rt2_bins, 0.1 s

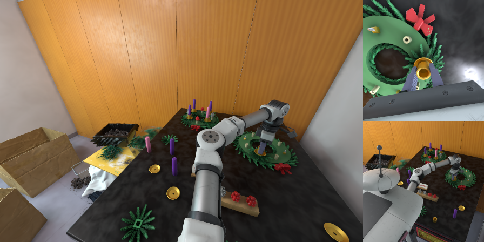R 854 -191 61, 0 0 -100, -97 25 0, 30. Base. Head 19 28. Camera 256 30 487, 83 29 -47, 33 -94 0

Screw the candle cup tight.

0 128 128 128 128 128 85 196 128 128 128 128 128
